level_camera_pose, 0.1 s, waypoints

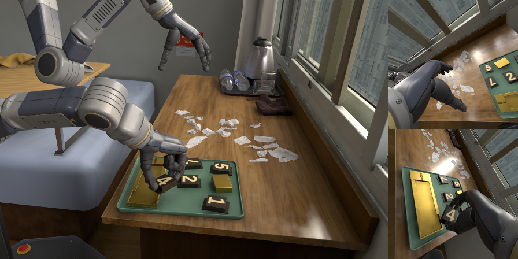R -47 379 570, 11 99 -1, 71 -7 70, 38, tips 15 18 124, 24 71 125, 6 71 125, -10 42 56, -22 42 51. L -18 187 808, 0 100 0, -99 0 -17, 96, tips 15 12 123, 21 -106 124, 4 -106 125, -13 -107 122, -28 -104 102. Camera 439, 2 41 91, 100 -5 0
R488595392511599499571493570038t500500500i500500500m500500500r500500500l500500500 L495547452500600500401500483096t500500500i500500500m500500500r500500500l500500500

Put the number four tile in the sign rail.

R485595392512599495584492554023t502515498i499492498m500495499r501499501 L496547452500600500401500483096
